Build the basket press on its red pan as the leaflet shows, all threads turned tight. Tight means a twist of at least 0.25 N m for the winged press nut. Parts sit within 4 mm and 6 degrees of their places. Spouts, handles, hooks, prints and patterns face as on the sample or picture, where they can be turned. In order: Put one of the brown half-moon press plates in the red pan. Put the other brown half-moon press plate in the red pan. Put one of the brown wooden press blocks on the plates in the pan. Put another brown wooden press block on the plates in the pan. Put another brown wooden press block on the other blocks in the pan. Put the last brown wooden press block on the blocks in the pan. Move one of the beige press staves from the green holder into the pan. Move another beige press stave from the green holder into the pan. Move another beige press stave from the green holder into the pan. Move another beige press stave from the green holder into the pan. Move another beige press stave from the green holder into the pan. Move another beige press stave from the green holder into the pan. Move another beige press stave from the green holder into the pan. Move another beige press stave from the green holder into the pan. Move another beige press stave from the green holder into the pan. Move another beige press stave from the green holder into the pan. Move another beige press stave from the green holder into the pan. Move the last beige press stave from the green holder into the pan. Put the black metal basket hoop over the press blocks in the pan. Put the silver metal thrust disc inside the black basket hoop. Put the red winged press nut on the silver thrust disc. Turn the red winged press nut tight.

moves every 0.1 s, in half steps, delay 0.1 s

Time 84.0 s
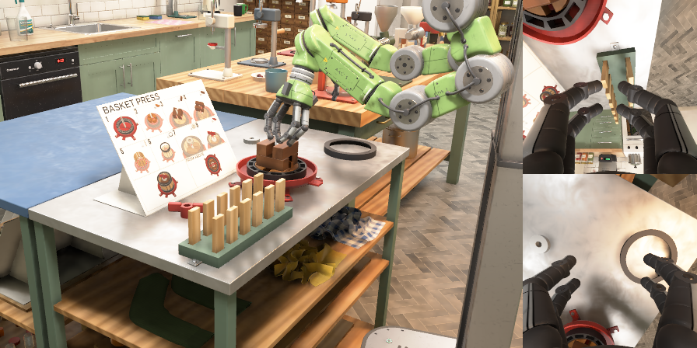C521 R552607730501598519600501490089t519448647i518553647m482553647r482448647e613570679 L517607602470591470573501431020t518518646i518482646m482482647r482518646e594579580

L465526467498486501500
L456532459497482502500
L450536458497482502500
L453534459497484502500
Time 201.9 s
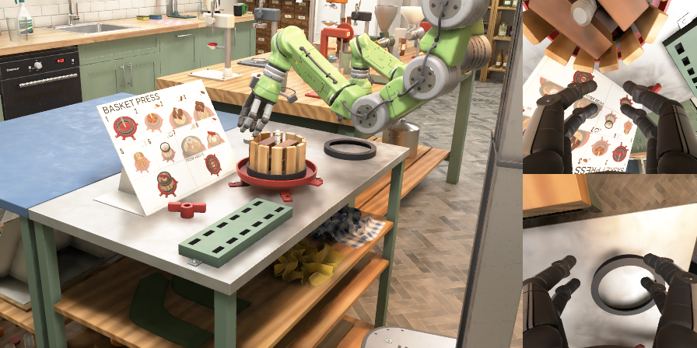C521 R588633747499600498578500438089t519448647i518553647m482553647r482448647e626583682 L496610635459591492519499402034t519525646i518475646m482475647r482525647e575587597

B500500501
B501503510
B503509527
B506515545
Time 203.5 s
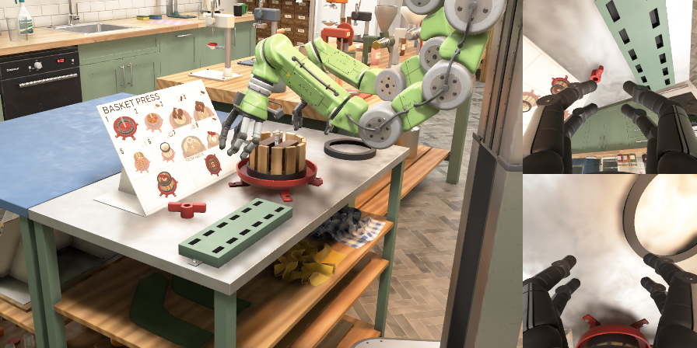C521 R548633718500600498592500460089t519448647i518553647m482553647r482448647e602583665 L487610586462591481543499410034t519525646i518475646m482475647r482525647e574587569

hold
hold
hold
R516494505498502501500
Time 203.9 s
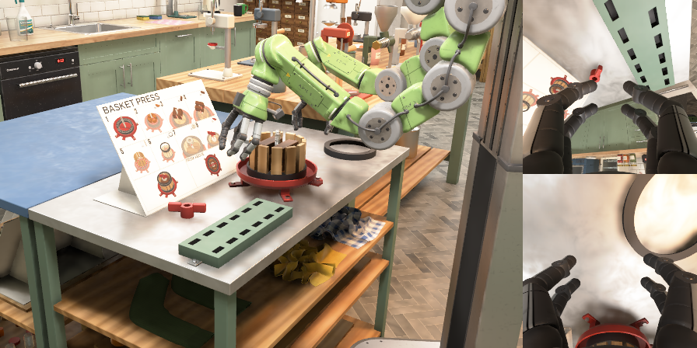C521 R548633718500600498592500460089t519448647i518553647m482553647r482448647e602583665 L488610586462591481543499410034t519525646i518475646m482475647r482525647e574587569

R535488512498504501500
R558486519496508501500
R577488524494510502500
R588502521494510502500
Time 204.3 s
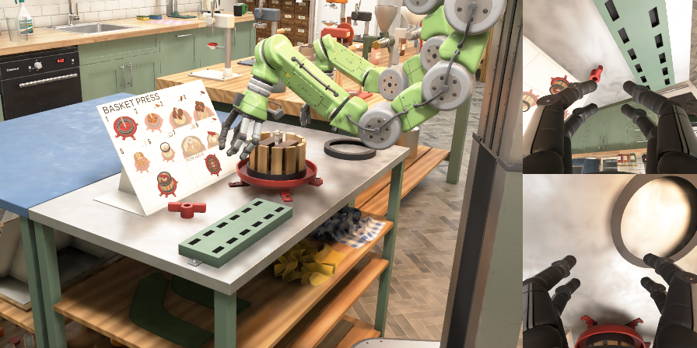C521 R559630722498600495589500455089t519448647i518553647m482553647r482448647e606582664 L487610586462591481543499410034t519525646i518475646m482475647r482525647e574587569

R590516514496512501500
R583532503500510500500
R572542494500508500500
R553538490500506500500
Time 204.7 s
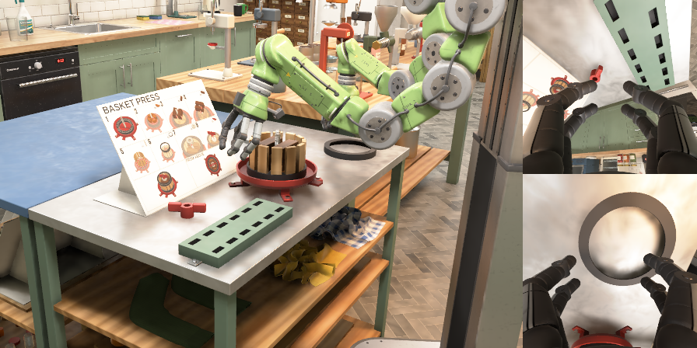C521 R576637724496600494586500449089t519448647i518553647m482553647r482447647e612584659 L488610586462591481543499410034t519525646i518475646m482475647r482525647e574587569

R535528491502504499500
R519514494502502499500
hold
hold
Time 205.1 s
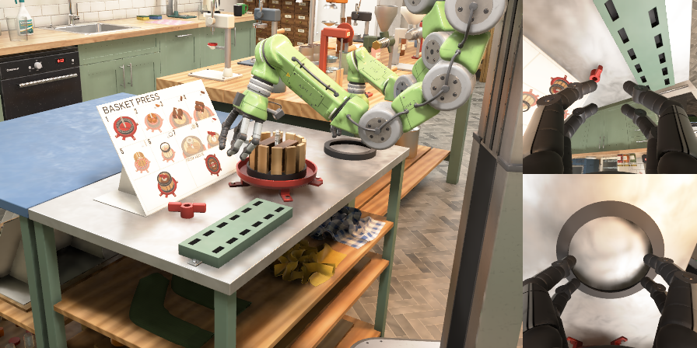C521 R581641723496600494585500447089t519448647i518553647m482553647r482447647e613586656 L487610586462591481543499410034t519525646i518475646m482475647r482525647e574587569

hold
R499516498
R499532498
R501536496
R503532495t500498500i500502500m500502500r500498500
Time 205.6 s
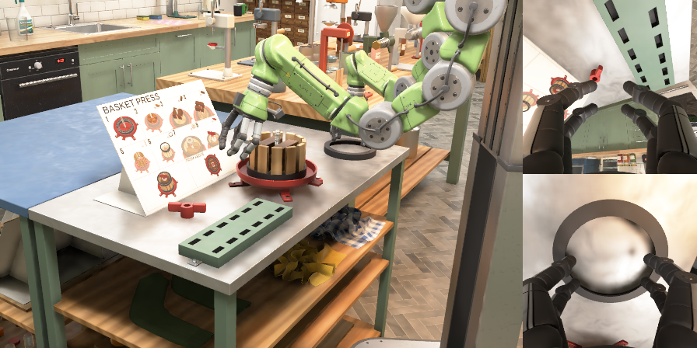C521 R581645723496600494585500447089t519448647i518553647m482553647r482447647e614588656 L487610586462591481543499410034t519525646i518475646m482475647r482525647e574587569

R501520497t500492500i500507500m500507500r500492500
R501506497t500489500i500511500m500511500r500489500
R501500497
hold
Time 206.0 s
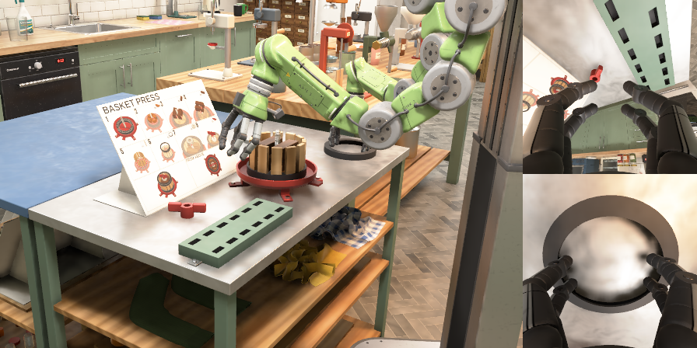C521 R581649723496600494585500447105t519439647i518560647m482559647r482441647e614589655 L487610586462591481543499410034t519525646i518475646m482475647r482525647e574587569

Rt500496499m500505499r500494499
Ri500505499m500506499r500493499
Rt500495498m500507498r500492498
Rt500494499i500507499m500508498r500491498
R501496497t500494498i500507498m500509497r500490497
R496478499500502500500t500493498i500508498m500510497r500490497
R485454500498504501500t500493498i500509497m500512497r500489497
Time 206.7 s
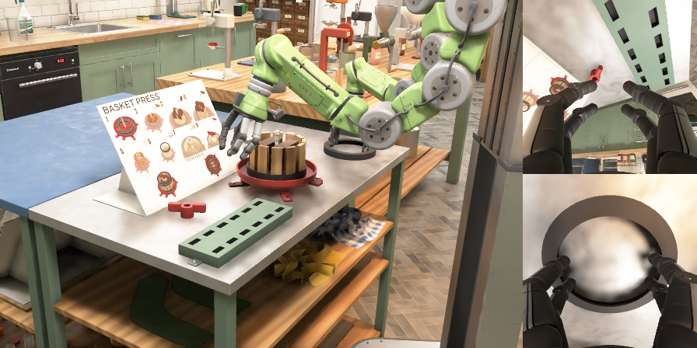C521 R581649722497600494585500447105t518439647i518560648m482559648r482440648e614588655 L487610586462591481543499410034t519525646i518475646m482475647r482525647e574587569

R463432503498508501500t500492498i500510497m500513497r500488497
R439422500496514501500m500514497r500488496
R421422495494518502500t500491498i500511497m500515496r500487496
R414428487494522502500t500490498i500512497m500516496r500486496
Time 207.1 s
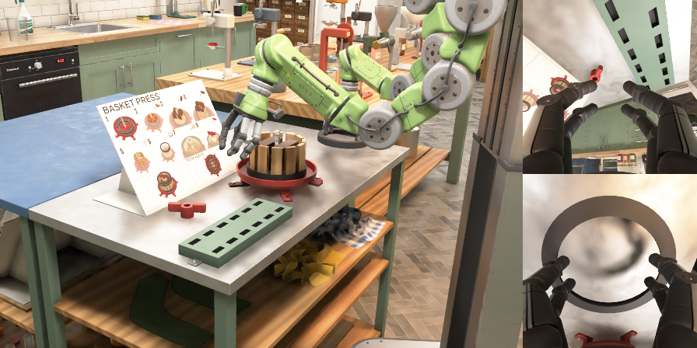C521 R573637723496600493581499442105t518439647i518560647m482559648r482440648e611585660 L488610586462591481543499410034t519525646i518475646m482475647r482525647e574587569

R411436476497524503500t501489498i500513497m500517496r500485496
R413442462497524503500i500513496m500518495
R415446449497524503500t501488497i500514495m500519494r500484495e473476506 Le500502500
R418452440497526503500i500515495m500520494r500483495e475480500
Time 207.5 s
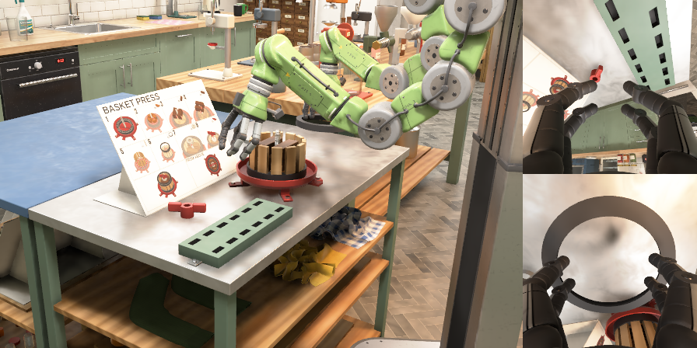C521 R551622717493599490568498427105t518438647i518560648m482559648r482440647e603579665 L487610586462591481543499410034t519525646i518475646m482475647r482525647e574588569

R422456430499526504500i500516495m500521493e479484492
R426460425499526504500t501488497i500517495m500522493r500482495e479490488
R431462419499526504500m500523492r500481494e483488484 Le498500501
R436466415499526504500t501487496i500518494m500524492e481494485
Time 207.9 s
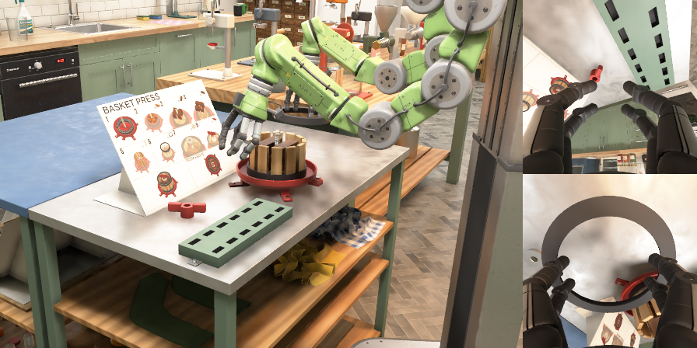C521 R534614702489599492552498415105t518438647i518560647m482559648r482440647e599576663 L487610586462591481543499410034t519525646i518475646m482475647r482525647e574588569

R442466409499528504500i500519494m500525491r500480493e482496483
R449468403499528504500i500520494m500526491r500479493e483494480
R458472398499528503500t502486496i500520494m500527491e485494478
R465478396500528500500i500521494m500527491r500477493e487492477
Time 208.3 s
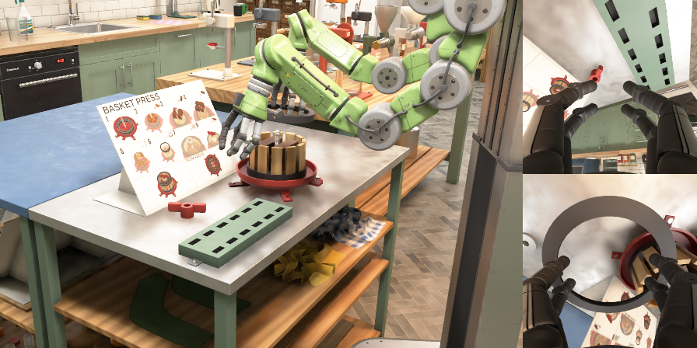C521 R521607682486599494533499406106t518439647i518561647m482559648r482440647e596576658 L487610586462591481543499410034t519525646i518475646m482475647r482525647e574588569

R475488393501530497500i500521493m500528490r500476492e488494474
R485500392501530496500t502485496i500522493m500529490e490498474
R494520395500528494500t502484495i500522492m500530489r500474491e492504475
R499532404500526492500m500530488e493508477
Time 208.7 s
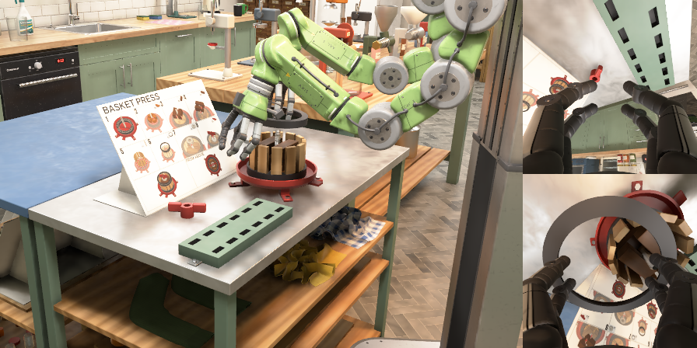C521 R516607659488599499511500401106t518439647i518561647m482560648r482441648e594575653 L487610586462591481543499410034t519525646i518475646m482475647r482525647e574588569

R502534426500522494500t502483495i500523492m500531488r500473490
R503528451501514496500m500532488r500472490
R503514476499506498500i500524491m500532487r500471489
Rt502482494m500533486r500470489
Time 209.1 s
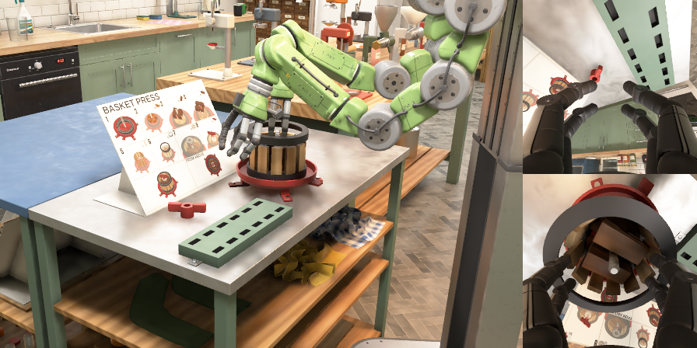C521 R516614645493600501496501400106t518440647i518561647m482560648r482441648e593578650 L487610586462591481543499410034t519525646i518475646m482475647r482525647e574588569

Ri500525490r500469488
Rm500534485r500468487
Rt502481494m500535484r500467487
Ri500526490m500536484
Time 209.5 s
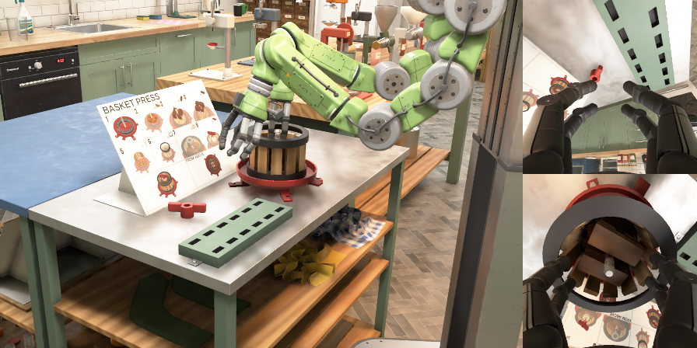C521 R516614645493600501496500400106t518440647i518561647m482560648r482441648e593578650 L487610586462591481543499410034t519525646i518475646m482475647r482525647e574588569

R503500501497500499500r500466486
R503502503i500527489m500537483r500465485
R504506501m500538483r500464485
R504508499t503481494i500528489r500463484
